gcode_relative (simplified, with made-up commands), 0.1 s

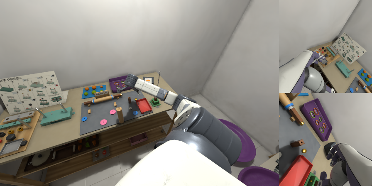R 515 -513 186, -24 -37 -90, 87 -50 -3, 23, tips 16 20 106, 17 72 107, 6 44 74, -10 40 66, -22 39 59. L 540 297 466, 39 -71 -58, -79 -58 18, 96, tips 15 12 123, 21 -106 124, 4 -106 125, -13 -107 122, -28 -104 102. Base. Head -49 42. Camera 105 -63 724, 49 -56 -67, -75 -66 0

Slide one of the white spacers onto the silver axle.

T1 G91 G1 X6.8 Y9.3 Z-0.3 A3.1 B-2.3 C-0.7 S16.2
T1 M100 (thumb) 0.4 1.1 -0.5
T1 M100 (index) 0.7 -1.6 -0.6
